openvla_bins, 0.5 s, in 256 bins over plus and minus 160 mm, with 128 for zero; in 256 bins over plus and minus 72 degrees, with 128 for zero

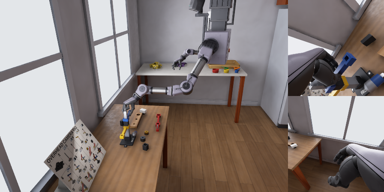R 374 -311 2287, -9 99 -8, -96 -6 27, 48, tips 15 16 124, 23 78 126, 5 79 125, -11 40 66, -27 38 59. L -119 139 1515, -7 100 -2, 97 7 -22, 10, tips 15 -34 124, 22 -60 125, 5 -60 125, -12 -43 56, -28 -40 51. Base. Camera 897, -5 -92 -38

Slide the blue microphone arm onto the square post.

128 128 128 128 128 128 127 128 128 128 128 128 128 128 128 128 128 128 128 128 128 128 128 128 128 128 128 128 54 127 141 131 129 118 130 128 119 130 128 128 128 128 128 128 128 128 128
